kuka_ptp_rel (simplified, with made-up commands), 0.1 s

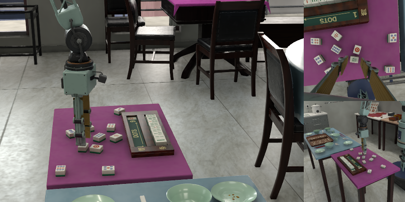R joints -29 48 113 0 19 19, 649 349 58, 0 0 -100, 18 -98 0, 55. Torso joints 161. Base. Camera 1344 -1051 736, -29 90 -34, 95 31 0

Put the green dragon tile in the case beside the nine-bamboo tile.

PTP_REL {A1 0.00, A2 0.24, A3 -0.05, A4 -0.02, A5 -0.18, A6 0.02}
